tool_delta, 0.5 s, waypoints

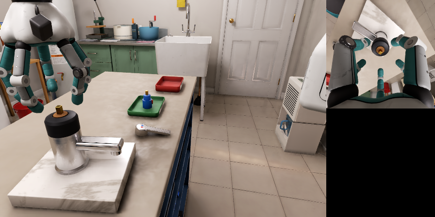R -199 136 360, 0 100 0, -92 0 40, 86, tips 0 -51 147, 49 -15 147, 30 41 147, -30 41 147, -48 -16 147. Base. Camera 333, 0 43 90, 100 1 0

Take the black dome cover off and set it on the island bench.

R499500510500500500490t500505500i495501500m497496500r503496500l505502500
